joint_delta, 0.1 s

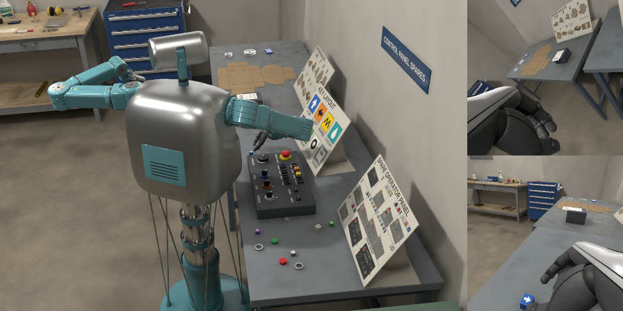R joints 58 32 -88 69 115 -24 -9, 501 -68 45, -27 54 -80, 90 44 -1, 21, tips 16 22 124, 15 72 126, 6 43 74. L joints 96 113 -83 139 79 -65 29, 312 420 319, 0 1 -100, -100 -1 0, 8, tips 15 -35 125, 24 -58 125, 6 -59 126. Torso joints 415. Base. Camera -1421 -938 1304, 76 39 -53, 42 -90 -6

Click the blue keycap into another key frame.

R629497308585275599808499t500500500i500500499m500500500 L501500501500501499500501t500501500i500499501m500500500 B500500500
